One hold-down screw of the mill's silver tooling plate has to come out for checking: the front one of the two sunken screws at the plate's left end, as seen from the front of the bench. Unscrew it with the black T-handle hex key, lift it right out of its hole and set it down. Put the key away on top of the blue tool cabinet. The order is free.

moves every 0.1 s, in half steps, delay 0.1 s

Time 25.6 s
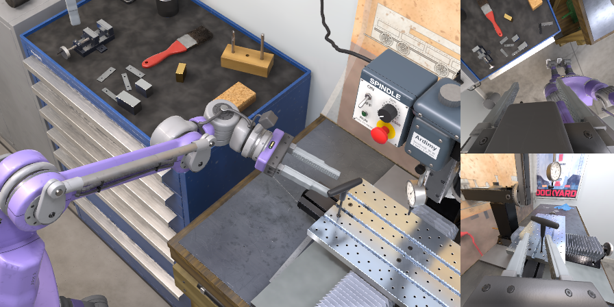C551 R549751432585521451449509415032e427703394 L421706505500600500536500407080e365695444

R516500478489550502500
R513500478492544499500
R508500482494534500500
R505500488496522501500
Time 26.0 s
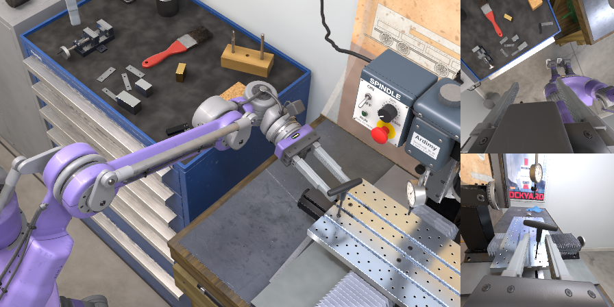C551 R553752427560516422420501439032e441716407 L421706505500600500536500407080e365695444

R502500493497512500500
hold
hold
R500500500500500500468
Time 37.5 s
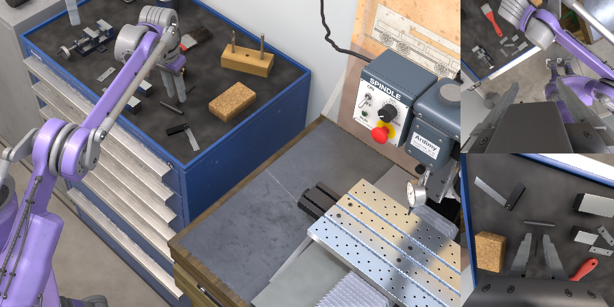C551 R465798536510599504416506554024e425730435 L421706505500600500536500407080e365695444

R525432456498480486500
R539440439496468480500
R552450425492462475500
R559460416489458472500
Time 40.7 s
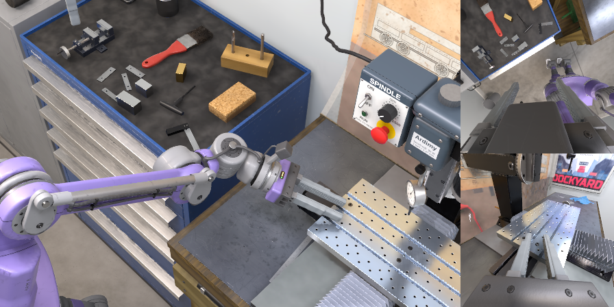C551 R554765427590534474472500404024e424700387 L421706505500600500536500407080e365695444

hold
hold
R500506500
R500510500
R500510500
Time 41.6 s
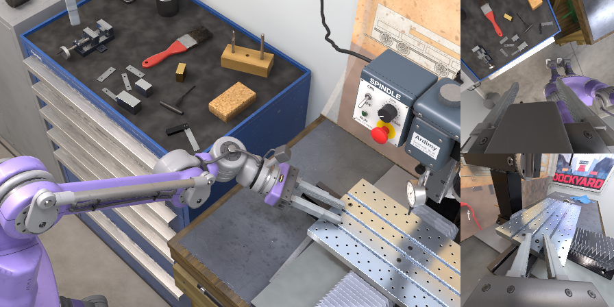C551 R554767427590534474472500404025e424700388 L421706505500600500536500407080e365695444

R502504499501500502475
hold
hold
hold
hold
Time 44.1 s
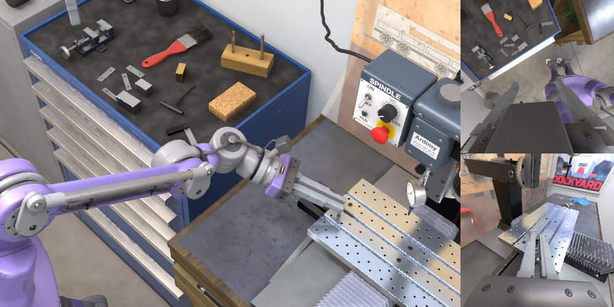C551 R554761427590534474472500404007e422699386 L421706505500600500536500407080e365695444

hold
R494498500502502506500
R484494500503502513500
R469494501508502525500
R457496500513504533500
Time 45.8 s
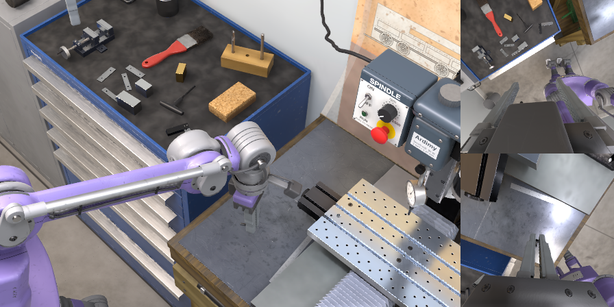C551 R509784428500600501458501409007e418698381 L421706505500600500536500407080e365695444

R469554501510502523500
R482544500505502514500
R493532501
R498520501
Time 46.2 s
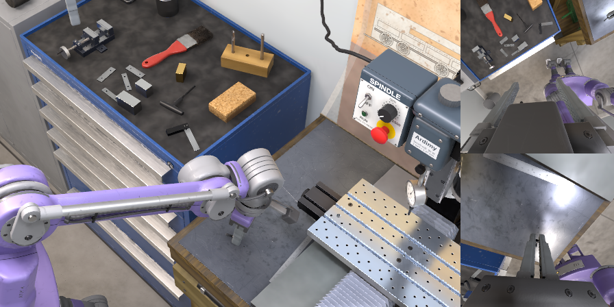C551 R503795429484598507456500410007e423699383 L421706505500600500536500407080e365695444

R500510500
R500506500
hold
hold
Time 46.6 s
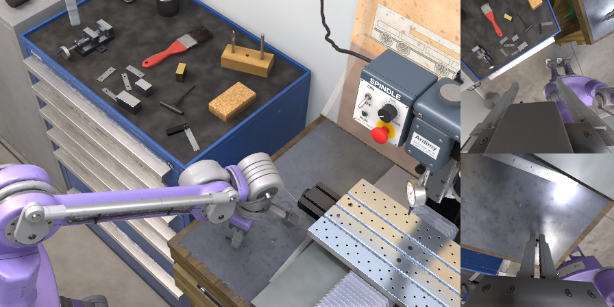C551 R503797429484598507456500410007e425700383 L421706505500600500536500407080e365695444

hold
R500500500500500500517
hold
hold
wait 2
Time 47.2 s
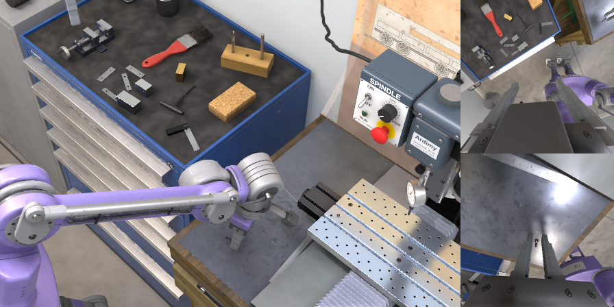C551 R503797429484598507456500410024e425700383 L421706505500600500536500407080e365695444

hold
hold
hold
R500494500
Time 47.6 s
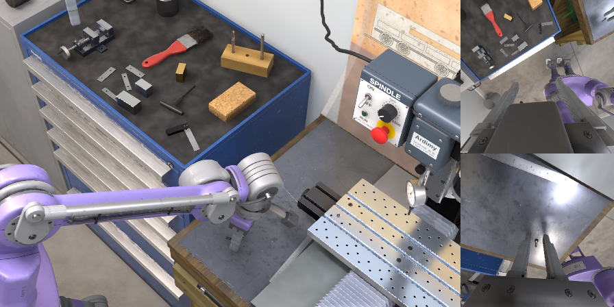C551 R503797429484598507456500410024e425700383 L421706505500600500536500407080e365695444

R500486500
R500474500500500500540
R500458500500500500540
R500442500500500500540
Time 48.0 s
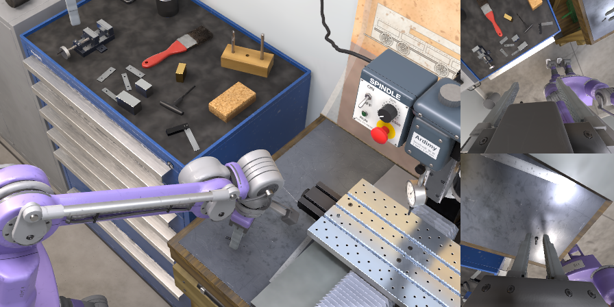C551 R503794429484598507456500410024e424699383 L421706505500600500536500407080e365695444

R500432500500500500540
R500432500500500500534
R500438500
R500452500
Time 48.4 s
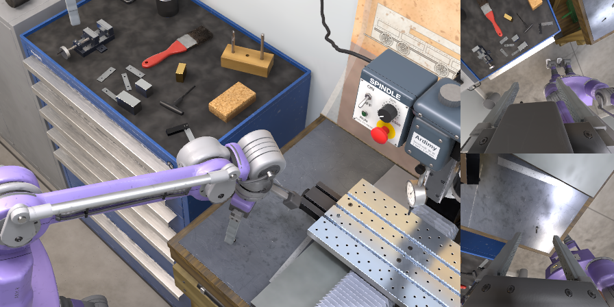C551 R503780429484599507456500410075e420698381 L421706505500600500536500407080e365695444

R500468500
R500482500
hold
hold
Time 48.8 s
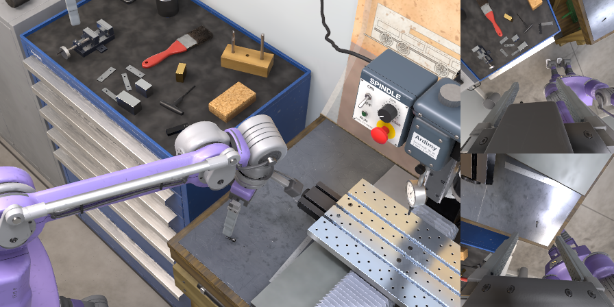C551 R503772429484599507456500410080e419698381 L421706505500600500536500407080e365695444

hold
hold
hold
hold
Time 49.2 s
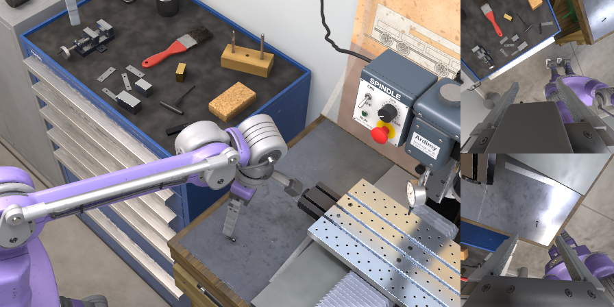C551 R503772429484598507456500410080e419698381 L421706505500600500536500407080e365695444

hold
hold
hold
hold
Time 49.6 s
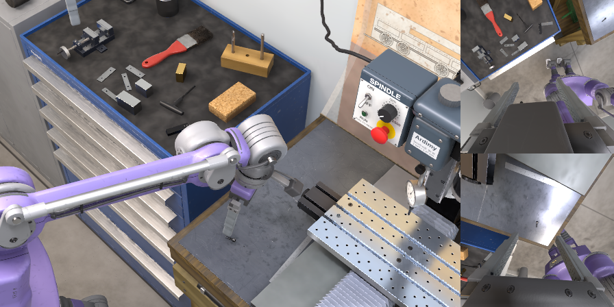C551 R503772429484598507456500410080e419698381 L421706505500600500536500407080e365695444

done
